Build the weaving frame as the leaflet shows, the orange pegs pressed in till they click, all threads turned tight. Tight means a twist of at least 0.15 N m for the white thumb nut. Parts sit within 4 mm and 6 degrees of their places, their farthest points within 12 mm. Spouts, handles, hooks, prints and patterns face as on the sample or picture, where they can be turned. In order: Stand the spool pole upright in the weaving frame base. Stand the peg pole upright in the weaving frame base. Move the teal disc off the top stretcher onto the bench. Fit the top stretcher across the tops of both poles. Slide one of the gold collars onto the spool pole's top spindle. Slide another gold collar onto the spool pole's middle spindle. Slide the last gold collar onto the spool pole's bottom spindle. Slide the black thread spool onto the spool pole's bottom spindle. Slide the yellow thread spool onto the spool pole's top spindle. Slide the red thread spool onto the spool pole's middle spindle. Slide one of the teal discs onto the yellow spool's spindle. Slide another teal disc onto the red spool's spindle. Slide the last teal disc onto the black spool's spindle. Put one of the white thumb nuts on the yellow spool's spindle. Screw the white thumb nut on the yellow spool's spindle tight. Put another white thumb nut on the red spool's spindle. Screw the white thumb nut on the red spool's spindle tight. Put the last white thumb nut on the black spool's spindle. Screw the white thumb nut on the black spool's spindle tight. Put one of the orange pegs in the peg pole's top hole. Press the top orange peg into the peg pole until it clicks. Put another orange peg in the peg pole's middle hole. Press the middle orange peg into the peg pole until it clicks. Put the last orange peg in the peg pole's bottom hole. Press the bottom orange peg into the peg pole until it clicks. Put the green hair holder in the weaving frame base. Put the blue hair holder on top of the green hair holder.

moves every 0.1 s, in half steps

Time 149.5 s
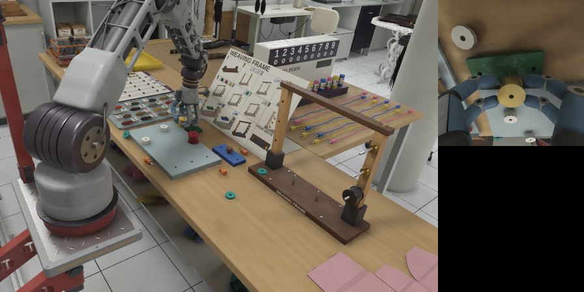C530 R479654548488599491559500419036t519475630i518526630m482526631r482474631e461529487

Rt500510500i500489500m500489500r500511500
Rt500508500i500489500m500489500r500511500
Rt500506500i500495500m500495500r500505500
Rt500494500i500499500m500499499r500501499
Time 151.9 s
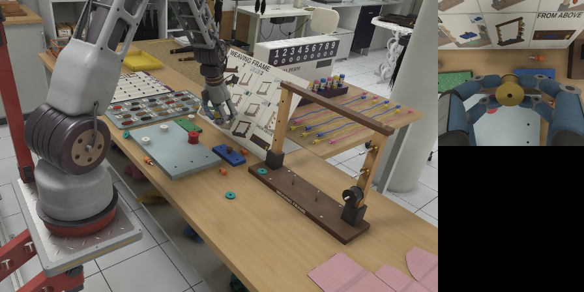C530 R514631517522596520562502422023t519479629i518518630m482516630r482481631e463502454

R583468404520498473500r500507497
R579468403521500474500r500508497
R578468400521502474500r500507497
R573468400519502475500r500508497
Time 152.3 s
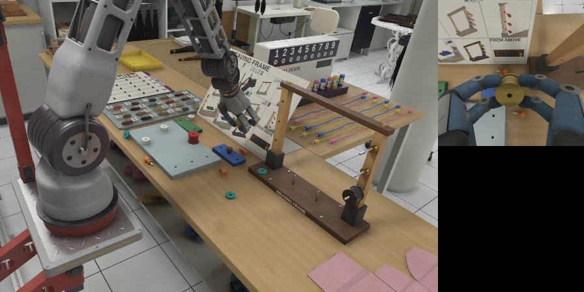C530 R531625496539585534562503422023t519479629i518518630m482516630r482481631e463496438

R570468403517502475500
R568468403517504475500i500496498r500507497
R566470402517504475500i500497499m500498499r500506498
R562472402517506475500
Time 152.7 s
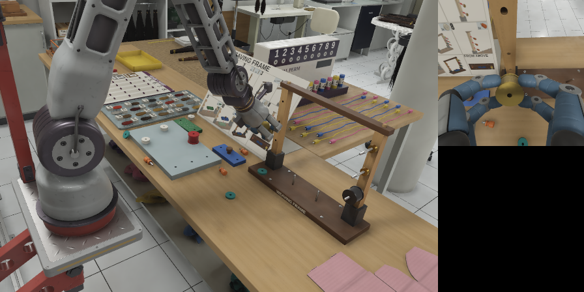C530 R545618476554572544561503421023t519479629i518518630m482516630r482481631e465493426

R558472401515506474500i500496498m500497498r500506497
R554472399515506474500i500495498r500507497
R554472399517504475500m500496498
R552474398520504473500
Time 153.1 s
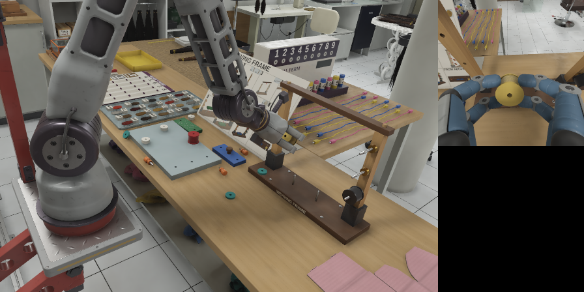C530 R557611455567554550559502419023t519479630i518518630m482516630r482481631e469494416

R549474397520504473500i500497499m500498499r500506498
R547476396518504473500i500496498m500497499r500506497
R545474395518502471500m500498499
R543474395522502468500m500497499
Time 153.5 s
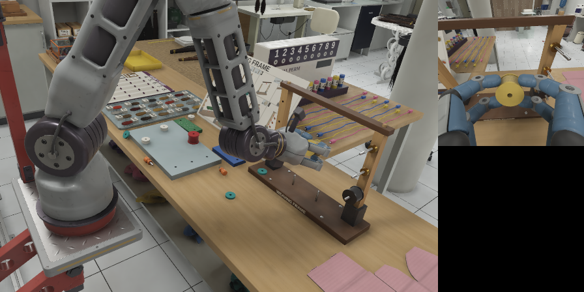C530 R567604433577531555558502418023t519479630i518518630m482516630r482481631e479498404

R540476397522500468500i500495498r500507497
R535478404520498467500m500496498
R526482416518496471500
R517490442513496479500
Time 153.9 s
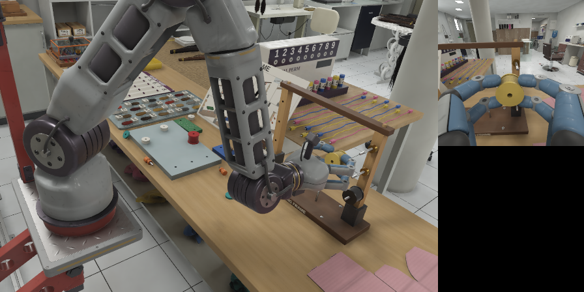C530 R574599413580505559559501420023t519479630i518518630m482516630r482481631e490507388

R508494469507498488500m500497499
R505496489i500497499m500498499r500506498
hold
hold
hold
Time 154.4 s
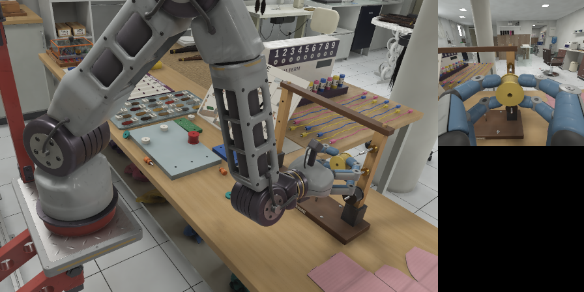C530 R575598411580501560560500420023t519479630i518518630m482516630r482481631e493509385

R507500505i500496498
R514498512501500498500
R527498520
R533496524501498498500
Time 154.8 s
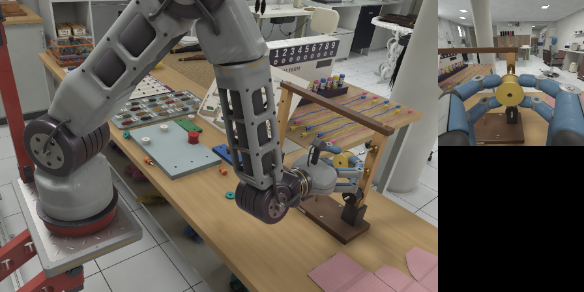C530 R578598413580500560560500420023t519479630i518518630m482516630r482481631e494510386

R531496524
R527498520
R520500515
R515500511r500506497
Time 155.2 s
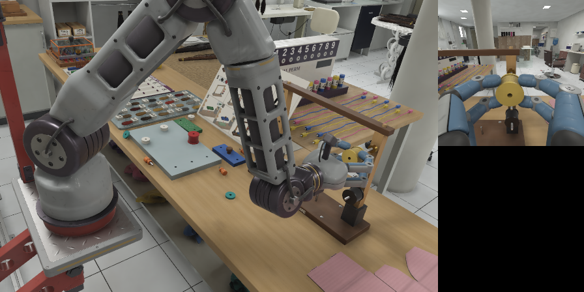C530 R584598418579500561561500421023t519479630i518518630m482516630r482481631e497511389

R511500509
R511500509
R516500513
R519500517t499500500
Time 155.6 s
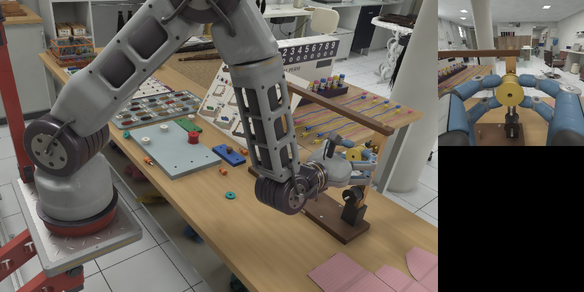C530 R587598420580500561561500420023t519479629i518518630m482516630r482481631e498512391

R523500518
R523498518m500497499
R525498519502500501500
R521500517i500495498m500496498
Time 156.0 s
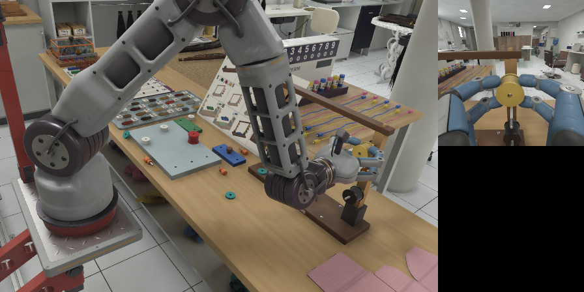C530 R592598423580500561561501420024t518478630i518519630m482517630r482482631e500513393

R516500513t500502499i500494498r500506497
R511498509m500495498r500507497
hold
Ri500494497
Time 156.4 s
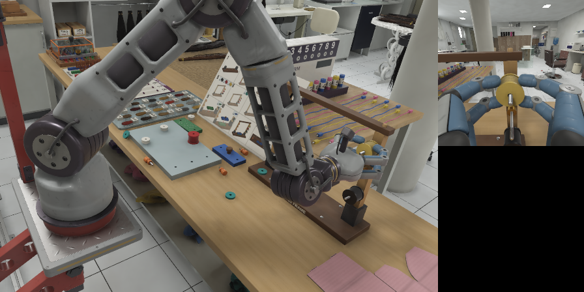C530 R595598425580500561561501420024t518478630i518519630m482517630r482482631e501514395

hold
hold
Rt500501499i500495498m500496498r500505498
Rt500501500i500498500m500499500r500502500
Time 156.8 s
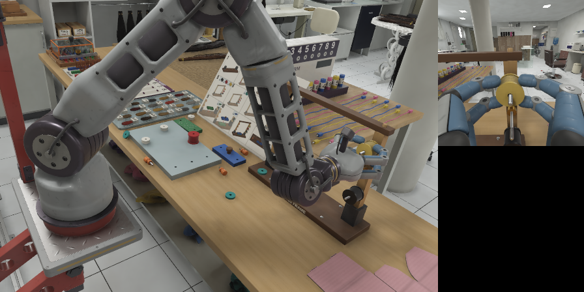C530 R595598425580500561561501420024t518478630i518519630m482517630r482482631e501514395

R499500502t500499500i500501500m500501500r500499500
hold
Rt500498500i500501500m500501500r500498500
Rt500498500i500501500m500501500
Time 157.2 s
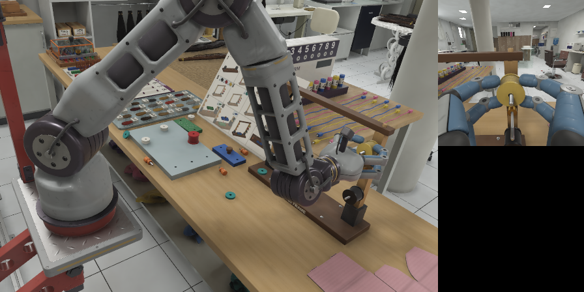C530 R595598426580500561561501420026t518477630i518520631m482518630r482481631e501514395

Rt500497500i500503500m500503500r500497500
Rt500494500i500508500m500510500r500493500
Rt500494501i500509500m500512500r500492500
Rt500497501i500506500m500508500r500493500
